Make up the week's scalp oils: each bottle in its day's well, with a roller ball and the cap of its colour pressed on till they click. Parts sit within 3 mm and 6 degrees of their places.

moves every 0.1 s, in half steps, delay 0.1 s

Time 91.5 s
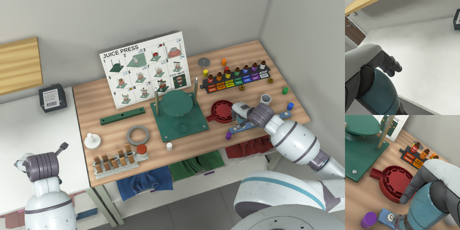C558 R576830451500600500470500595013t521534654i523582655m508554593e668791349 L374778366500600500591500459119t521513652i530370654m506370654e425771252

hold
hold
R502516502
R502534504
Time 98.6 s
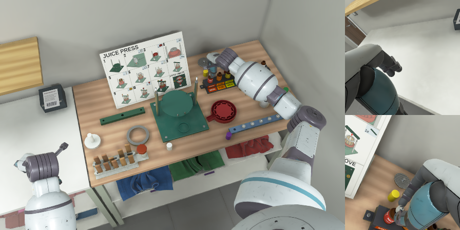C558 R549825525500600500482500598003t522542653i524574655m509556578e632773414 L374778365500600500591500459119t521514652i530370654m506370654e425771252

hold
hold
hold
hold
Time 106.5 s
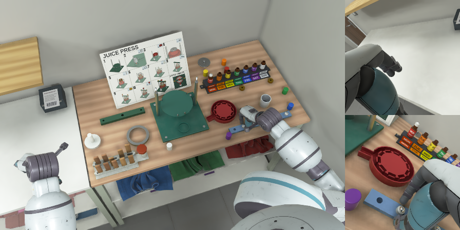C558 R588843454500600500470500596013t521534653i523581655m508554592e664800338 L374778366500600500591500459119t521514652i530370654m506370654e425771252

Rt500505500i500496500
hold
Rt500505500i500495500
Rt500504500i500495500
Rt500504500
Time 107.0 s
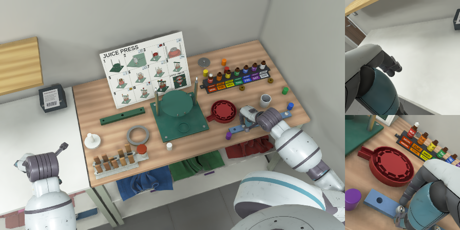C558 R588843454500600500470500596006t521539653i523577655m508554592e664800338 L374778365500600501591500459119t521514652i530370654m506370654e425771252

Rt500505500i501494500
Rt501504499i501496499
Rt501508497i501492497m501500497
Rt501512496i502488496m501500496
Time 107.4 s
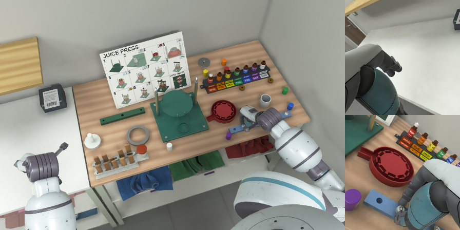C558 R588843454500600500470500596004t521541654i524575655m508554592e664800338 L374778365500600501591500459119t521514652i530370654m506370654e425771252

hold
Rm500500496
Rm500500496
Rm500500496
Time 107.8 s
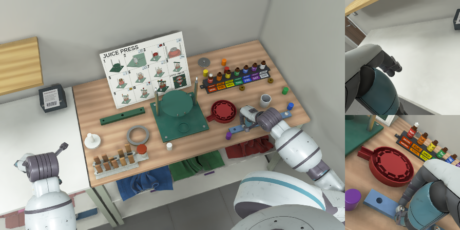C558 R588843454500600500470500596002t521542653i524575655m509554588e664800338 L374778365500600500591500459119t521514652i530370654m506370654e425771252

Rm500500496
hold
R500498500m500500496
R500492500
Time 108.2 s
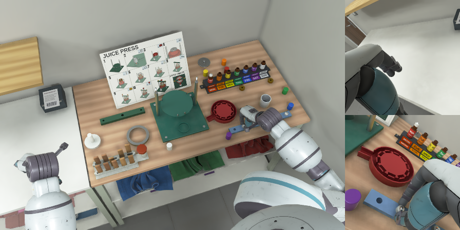C558 R588843454500600500470500596002t521542653i524574655m509554583e664800338 L374778365500600500591500459119t521514652i530370654m506370654e425771252

R500478502
R498462506m500501498
R492446520500502500500
R484430544
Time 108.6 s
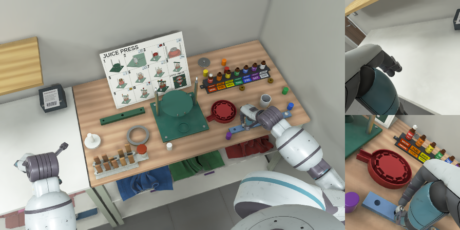C558 R588839455500600500471500596003t521542653i524574655m509554580e665799339 L374778366500600501591500459119t521514652i530370654m506370654e425771252

R476424570500504500500
R470430588500504498500
R466440596500504498500e474476616
R466448600500506500500e468472614
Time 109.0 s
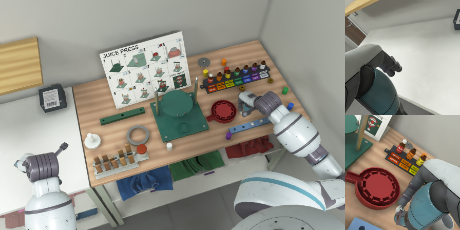C558 R583825467500600500473500596003t521542653i524574655m509555579e662796356 L374778365500600501591500459119t521514652i530370654m506370654e425771252

R464452602500506500500
R462456604502506500500
R464464604
R464472606502504500500
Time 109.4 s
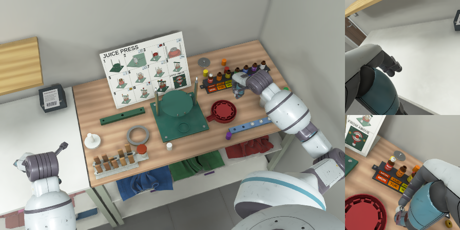C558 R576815487500600499476500597003t521542653i524574655m509555579e655790378 L374778366500600501591500459119t521514652i530370654m506370654e425770252

R462474608502506500500
R462482610502506500500e450456590
R464488606502504500500e452454582
R466498600502504500500e452454574
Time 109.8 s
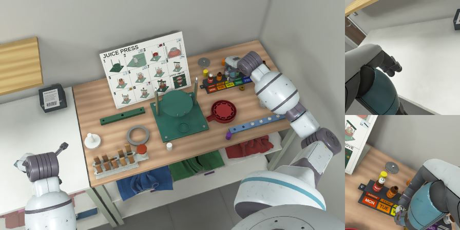C558 R568810511500600499480501598003t521542653i524574655m509555579e642780402 L374778366500600500591500459119t521514652i530370654m506370654e425771252

R472510582t502511497m500501499
R478518562
R488524538502502500500
R492520520
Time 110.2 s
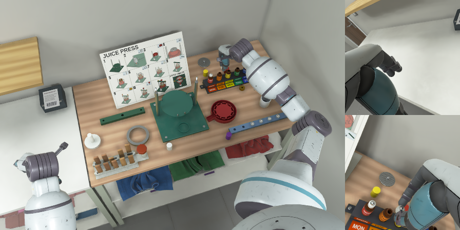C558 R562811526500600499481501598003t521541653i524574655m509556578e636774410 L374778366500600500591500459119t521514652i530370654m506370654e426770252

R496512506
R500506502
hold
hold
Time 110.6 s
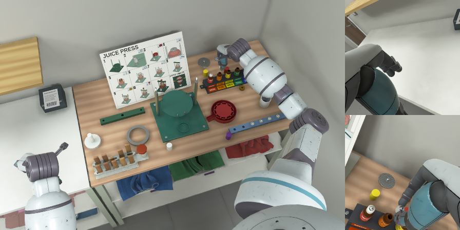C558 R561814529500600500482500598003t522541653i524574655m509556578e634774412 L374778366500600500591500459119t521514652i530370654m506370654e426771252

hold
R500518500
R500534500
R500544500
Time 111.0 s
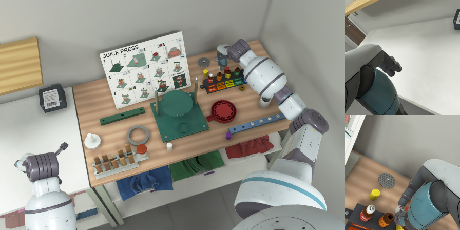C558 R561816529500600500482500598003t522541653i524574655m509556578e634774411 L374778365500600501591500459119t521514652i530370654m506370654e426771252

R500536500
R500528500
R500522500
R500516500
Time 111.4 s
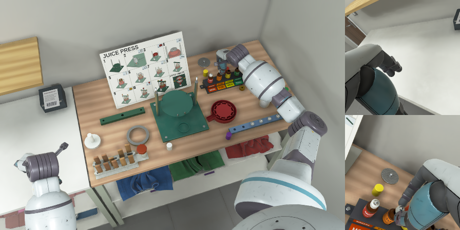C558 R561823529500600500482500598003t522541653i524574655m509556578e633777410 L374778366500600500591500459119t521514652i530370654m506370654e426771252

R500514500
R500512500
R500508500
R500506500
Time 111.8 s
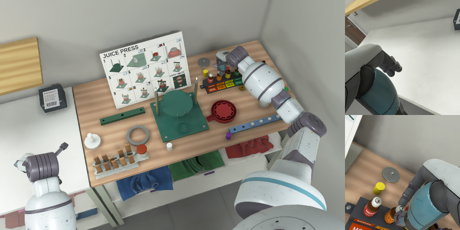C558 R561826529500600500482500598003t522541653i524574655m509556578e633778410 L374778366500600500591500459119t521514652i530370654m506370654e426771252

R500502500
hold
hold
hold
R500504500t503520493i503480492m500499502
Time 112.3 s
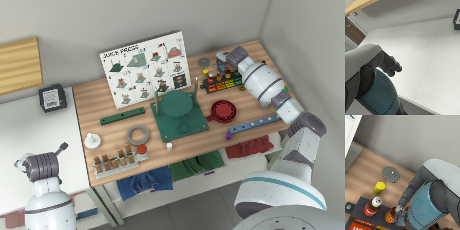C558 R561826529500600500482500598003t522541653i524574655m509556578e633778410 L374778366500600500591500459119t521514652i530370654m506370654e426771252

R500506500t505532487i506469486
R500510500t505535485i506466484m500500501
R500514500t505535485i507466484
R500520500m500501499
